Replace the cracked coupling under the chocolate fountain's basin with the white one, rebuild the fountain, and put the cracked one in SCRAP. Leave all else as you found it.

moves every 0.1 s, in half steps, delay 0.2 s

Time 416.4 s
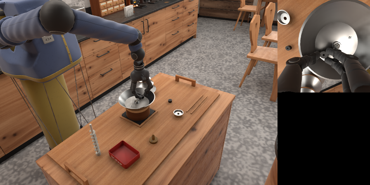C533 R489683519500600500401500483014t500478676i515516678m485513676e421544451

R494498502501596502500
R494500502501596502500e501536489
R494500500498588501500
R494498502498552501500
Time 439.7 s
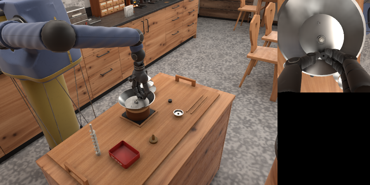C533 R489683519499600500437500578013t500478676i515512677m485515678e421559445

Rt500497500i500502500m500502500
Rt500497500i500503500m500503500
hold
R499494503t500499500i500502500
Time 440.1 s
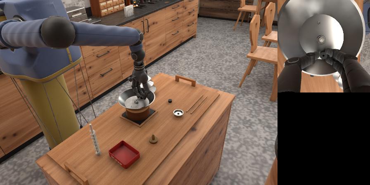C533 R489683519499600500437500578018t500475676i515514678m485517678e421556446

R499474503t500502500
R499452503t500500499i500508500m500506500
R499440504t500499500i500509500e491454503
R504440505e493430517
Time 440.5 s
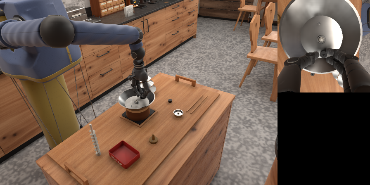C533 R489679519499600500438500578020t500475676i515516678m485519678e420555445

R521450512m500503500e506444530
R542464520500498500500e521476537
R566482528500496500500t500499500e538500551
R585494533e549510564
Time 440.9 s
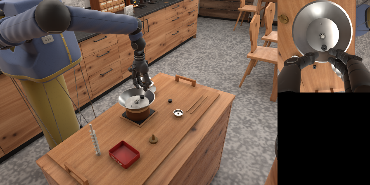C533 R492668520500600500437500578029t500474676i515525678m485525678e419542449

R590508537500496500500e554518573
R590518537499496498500i500501500
R586532537499496498500
R581544534499496498500
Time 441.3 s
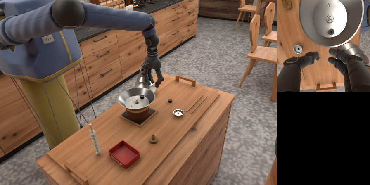C533 R511668527499600500435499576030t500473676i515525678m485525678e429543462

R573560528499496496500
R561572526499496496500
R544580519
R530582513499498496500
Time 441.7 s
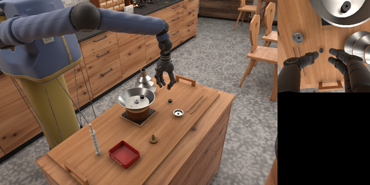C533 R528680533499600500433499574030t500473676i515526678m485525678e440552478

R515570508
R503548503499498498500
R498522501
R496506501
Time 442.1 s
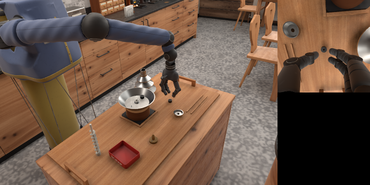C533 R534696536499600500432499573030t500473676i515526678m485525678e445565487

R498500501499500498500
hold
hold
hold
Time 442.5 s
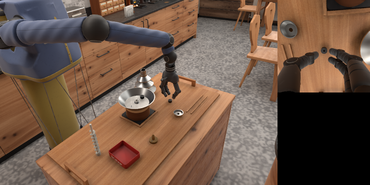C533 R534698536500600500432500573030t500473676i515526678m485525678e446567487

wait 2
R496510501
R494522500
R496528499
R497524499t500504500i500497500m500495499
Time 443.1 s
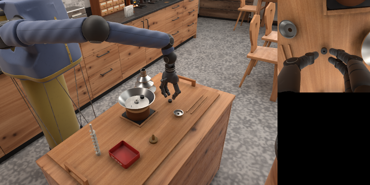C533 R534700536500600500432500573030t500473676i515526678m485525678e446568487

R498520501i500496500m500494499
R499514503t500505500m500494500
R499506503t500504500i500496500m500496500
Rt500504500i500496500m500496500
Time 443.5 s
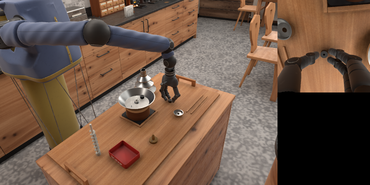C533 R533706535500600500432500573024t500476676i515523678m485521678e446572487

Rt500504500i500496500m500495500
Rt500504500i500496500m500495500
Rt500499500i500496500m500501500
R498498501t500502499i500499500m500498499
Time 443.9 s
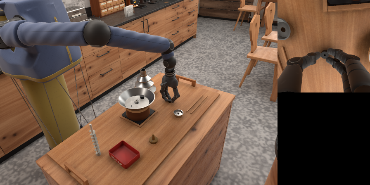C533 R533706535500600500432500573016t500480677i515519678m485518678e446573487

Rt500506498i500497499m500496498
Rt500508497m500495498
hold
Rt500506498i500496498m500495498
